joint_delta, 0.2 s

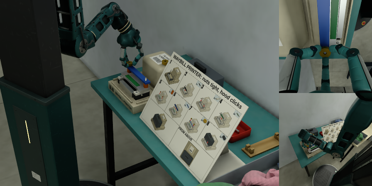R joints -8 -6 109 -35 -84 -118, 381 -19 132, 0 0 -100, -57 82 0, 24, tips 0 -21 152, 17 10 151, -18 10 151. Torso joints 828. Base. Camera -841 -956 994, 68 49 -55, 59 -81 0

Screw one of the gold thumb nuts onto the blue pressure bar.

R484555444445330716485t500506498i493496497m507496497 B500500500
